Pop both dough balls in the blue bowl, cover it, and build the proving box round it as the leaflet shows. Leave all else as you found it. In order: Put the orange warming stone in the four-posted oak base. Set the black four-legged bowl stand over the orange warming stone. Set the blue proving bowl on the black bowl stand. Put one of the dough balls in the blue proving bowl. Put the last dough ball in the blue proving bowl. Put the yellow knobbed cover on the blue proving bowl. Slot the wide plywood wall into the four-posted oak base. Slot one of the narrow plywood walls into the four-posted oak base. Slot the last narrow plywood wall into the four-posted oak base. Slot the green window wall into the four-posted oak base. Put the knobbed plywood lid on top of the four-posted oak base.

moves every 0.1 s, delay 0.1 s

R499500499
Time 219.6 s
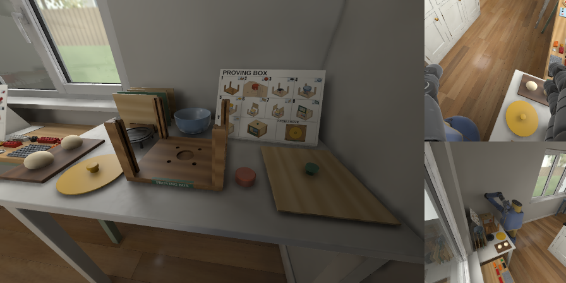C530 R417461297423561481477502597152t500408677i515590678m485590678e587454317 E508530

B499502500
B498508499
B497516497
R495500499 B495524496
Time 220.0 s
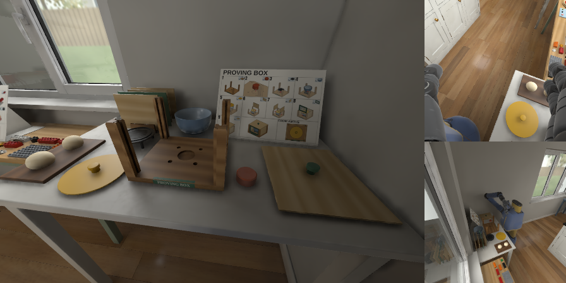C530 R416461297423561481477502597152t500408677i515590678m485590678e586454317 E508530

R496500499 B493531496
B491538495
B489545493
B488552492
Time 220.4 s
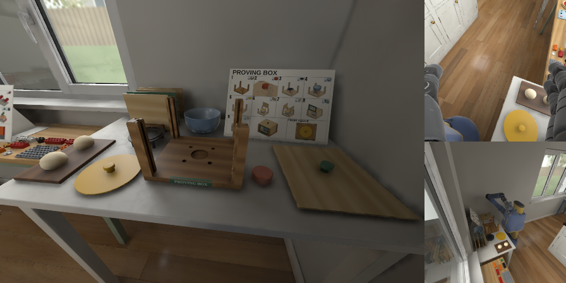C530 R416461297423561481477502597152t500408677i515590678m485590678e586454317 E508530

B487556492
B486560491
B485565490
B485567490
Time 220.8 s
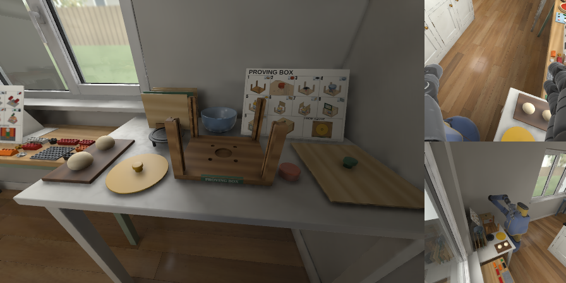C530 R416461298423561481477502597152t500408677i515590678m485590678e590454318 E508530

B485569490
B484571490
B484571490
B484569490
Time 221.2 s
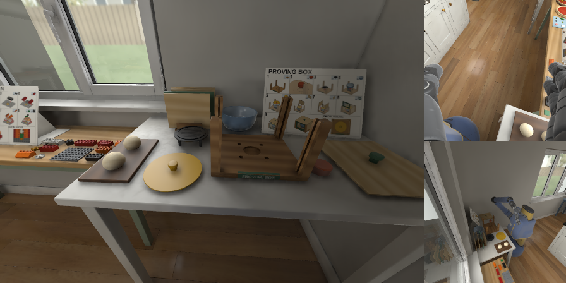C530 R416461298423561481477502597152t500408677i515590678m485590678e587454317 E508530

B485567490
B486564491
B486562491
B487556492
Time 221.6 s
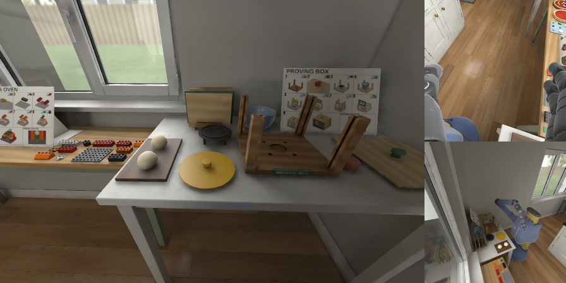C530 R417461298423561481477502597152t500408677i515590678m485590678e588454317 E508530

B488551493
B490545494
B491538494
B493531495
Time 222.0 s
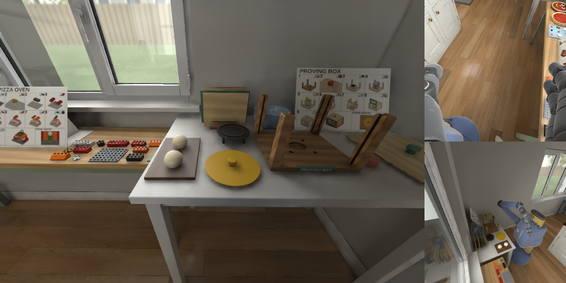C530 R417461298423561481477502597152t500408677i515590678m485590678e588454317 E508530

B495523497
B497516498
B498508499
hold
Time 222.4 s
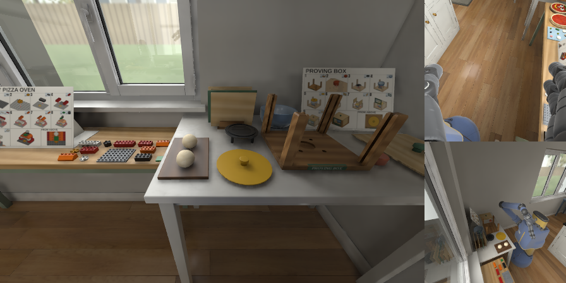C530 R417461298423561481477502597152t500408677i515590678m485590678e588454317 E508530

hold
hold
hold
hold
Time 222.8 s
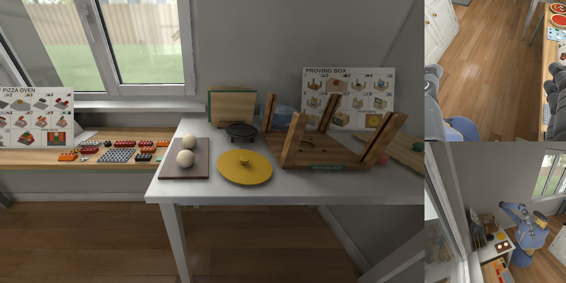C530 R417461298423561481477502597152t500408677i515590678m485590678e587454317 E508530

hold
hold
hold
R498497499
R498493499e501495501
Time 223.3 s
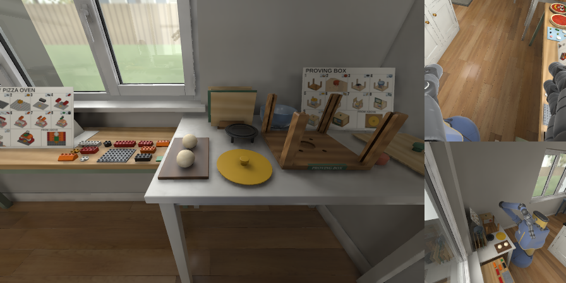C530 R416460298423561481477502597152t500408677i515590678m485590678e587454317 E508530

R499489499e502490502
R499485498e502485502
R499482499e501483501
R498478499e501481500
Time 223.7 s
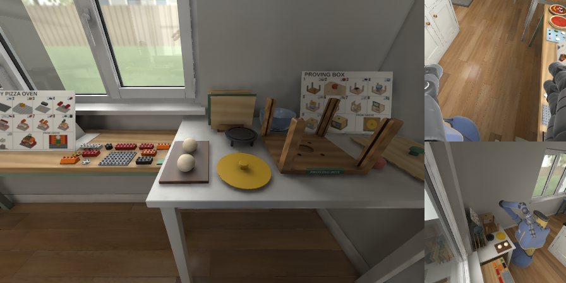C530 R417460298423561481477502597152t500408677i515590678m485590678e587455317 E508530

R498475499e500480499
R498476499e500480500
R499478499e501480501
R499478499e501480501
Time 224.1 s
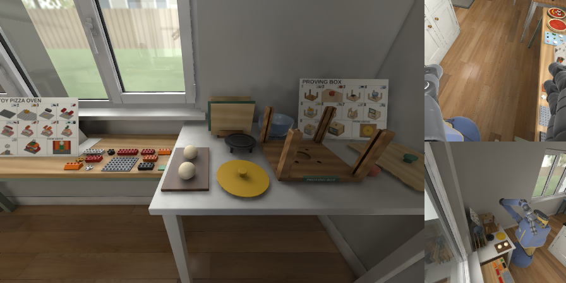C530 R417459298423561481477502597152t500408677i515590678m485590678e587454316 E508530

R498479499e501480501
R498480498e501481501
R498479498e501481501
R499480499e502481501
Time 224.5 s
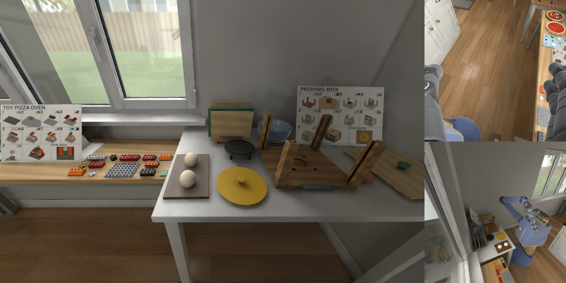C530 R416459297423561481477502597152t500408677i515590678m485590678e587453316 E508530

R499479499e502480501
R498479499e501480502
R498478499e501480501
R498479499e501481501
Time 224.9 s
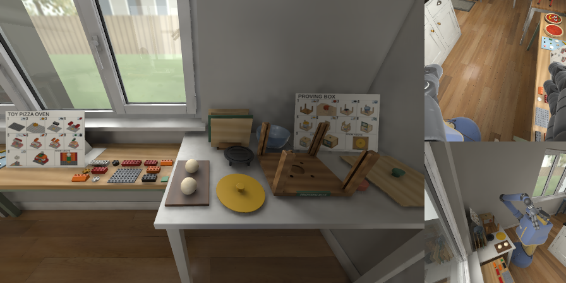C530 R416459298423561481477502597152t500408677i515590678m485590678e587453316 E508530

R499479498e501481501
R499480498e501481502
R498479499e501480501
R498479499e501481501
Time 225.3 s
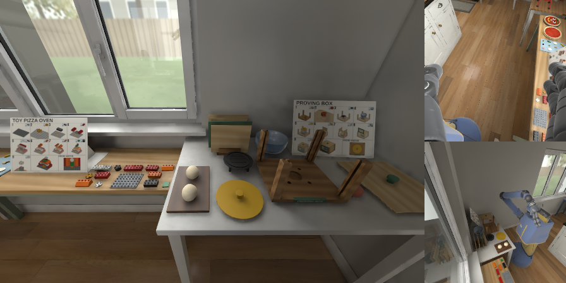C530 R416459297423561481477502597152t500408677i515590678m485590678e587453316 E508530

R498480499e501482501
R498481499e502482502
R498479499e502480501
R499478498e501480501
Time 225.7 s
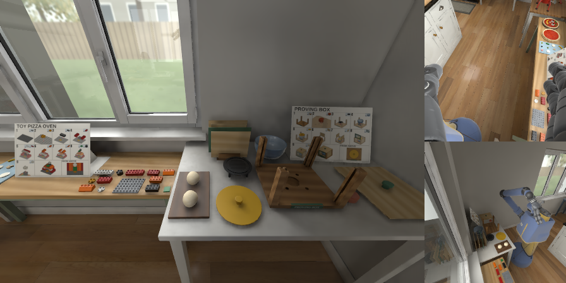C530 R416459298423561481477502597152t500408677i515590678m485590678e587453316 E508530

R499478498e501481501
R498479499e501481501
R498479499e501481501
R498480499e501481502
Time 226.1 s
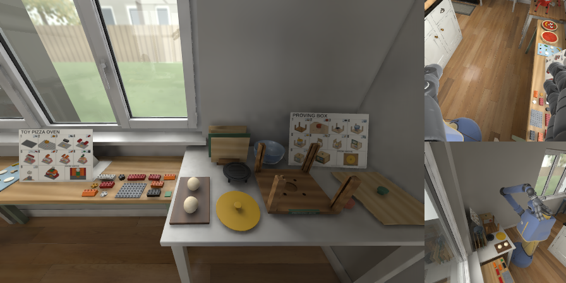C530 R416459297423561481477502597152t500408677i515590678m485590678e587453316 E508530

R498479499e501480501
R498479499e502480501
R499478498e502480501
R499478498e501481502
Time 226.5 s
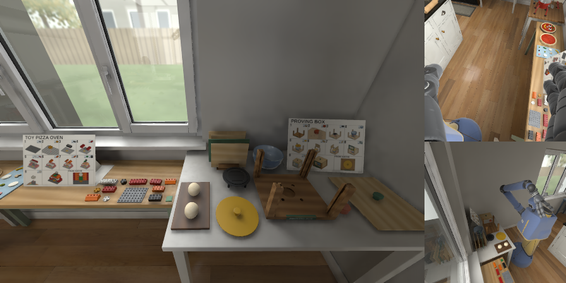C530 R417459297423561481477502597152t500408677i515590678m485590678e587455316 E508530

R498480499e501481502
R498483499e502482503
R498487499e502485503
R498491499e502490503
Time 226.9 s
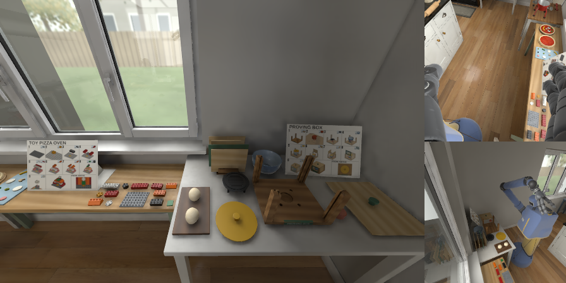C530 R416461297423561481477502597152t500408677i515590678m485590678e587454317 E508530

R498495499
hold
hold
hold
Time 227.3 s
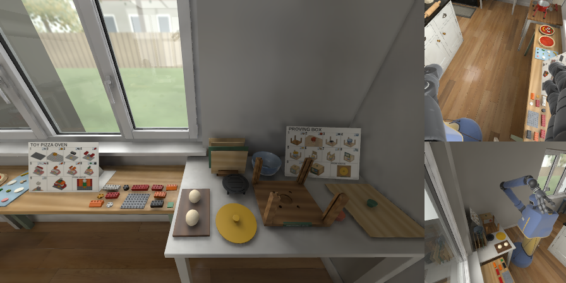C530 R416461297423561481477502597152t500408677i515590678m485590678e587454317 E508530

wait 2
R498497498
R498493498e502495501
R498489499e502490502
R498485499e502487502
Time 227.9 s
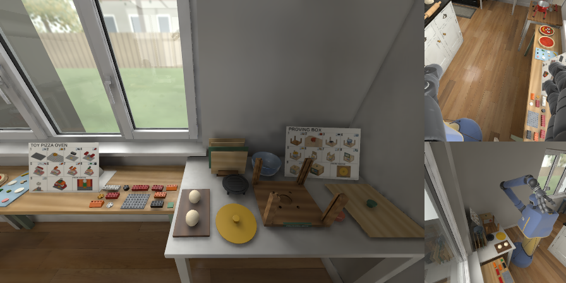C530 R416461297423561481477502597152t500408677i515590678m485590678e587454316 E508530

R499482499e502484501
R499478498e502481501
R498475498e501479500
R498473499e500478499
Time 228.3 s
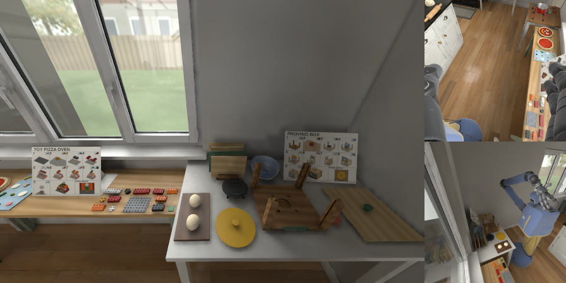C530 R416460297423561481477502597152t500408677i515590678m485590678e587454316 E508530

R498475499e501479499
R498478498e501480501
R498480498e501481502
R498479499e502481501
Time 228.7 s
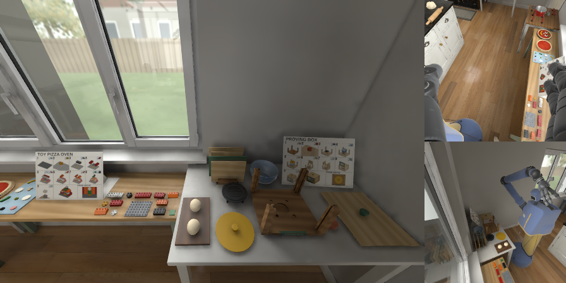C530 R416459297423561481477502597152t500408677i515590678m485590678e586453316 E508530

R498480499e502481501
R498479498e501481501
R498479498e501481502
R498478499e501480501
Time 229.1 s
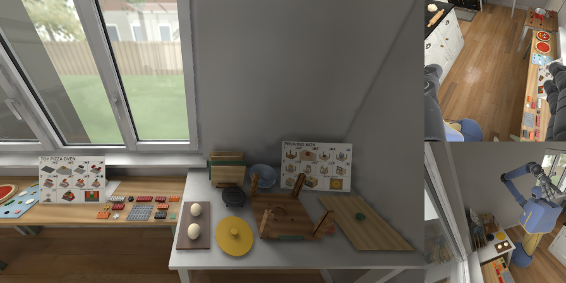C530 R416459297423561481477502597152t500408677i515590678m485590678e586453316 E508530

R498479499e502481501
R498480498e502482501
R498480498e502482502
R498480498e502481502
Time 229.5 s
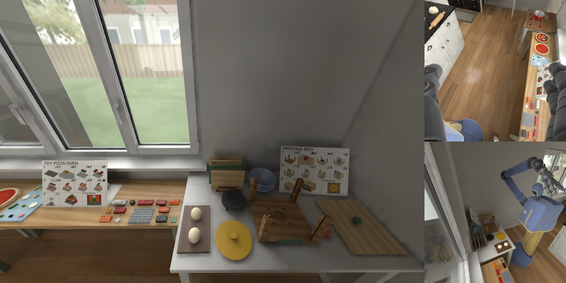C530 R416459297423561481477502597152t500408677i515590678m485590678e586453316 E508530

R498479499e502480501
R498479499e502480501
R498478498e501481501
R498479498e501482502
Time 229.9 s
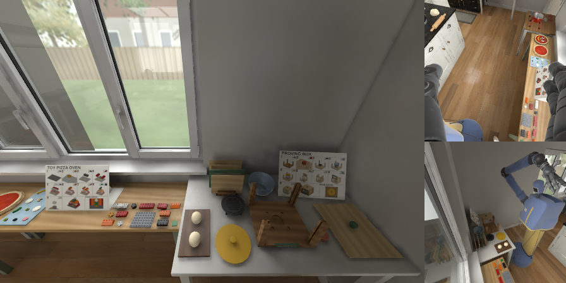C530 R416459297423561481477502597152t500408677i515590678m485590678e586453316 E508530

R498478499e501481501
R498480499e502481501
R498480498e502481501
R498479498e501481502
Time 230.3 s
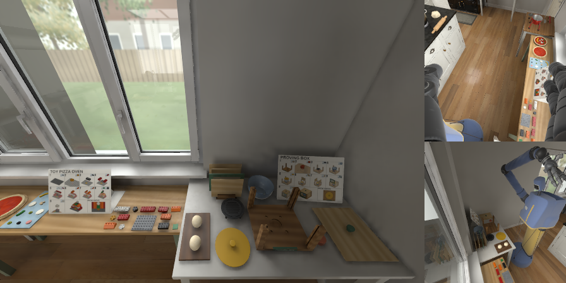C530 R416459297423561481477502597152t500408677i515590678m485590678e586453316 E508530

R498479498e501481502
R498479499e502480501
R498479499e502480501
R498478498e501480501
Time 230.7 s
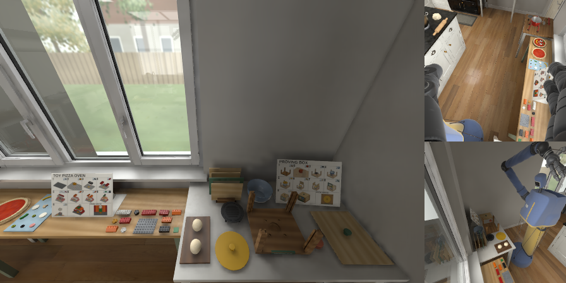C530 R417459297423561481477502597152t500408677i515590678m485590678e587453316 E508530

R497478498e501481501
R497479498e501481501
R498481499e502482502
R498483499e503483503
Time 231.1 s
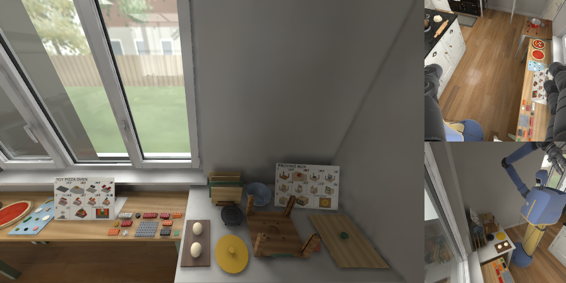C530 R416459297423561481477502597152t500408677i515590678m485590678e586453316 E508530

R498487499e503485504
R498490498e502490503
hold
hold
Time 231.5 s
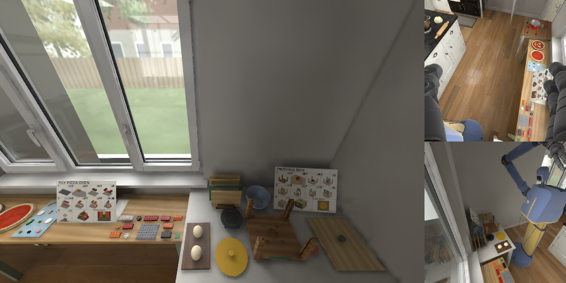C530 R416461297423561481477502597152t500408677i515590678m485590678e587454316 E508530

hold
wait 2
E497502
E479511
E449527
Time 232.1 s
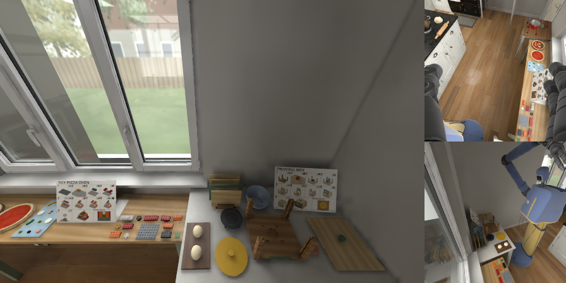C530 R416461297423561480477502597152t500408677i515590678m485590678e586454317 E508530

E418544
E399554
E401553
E424541
